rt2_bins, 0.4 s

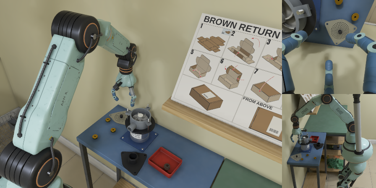R 512 104 170, 0 -1 -100, 34 94 -1, 80, tips 0 -54 147, 38 22 147, -40 23 147. Base. Camera -158 -442 834, 66 46 -59, 59 -81 4

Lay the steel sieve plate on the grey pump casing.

0 138 162 65 128 129 101 171 128 139 128 119 123 128 138 123 128 128 128 128
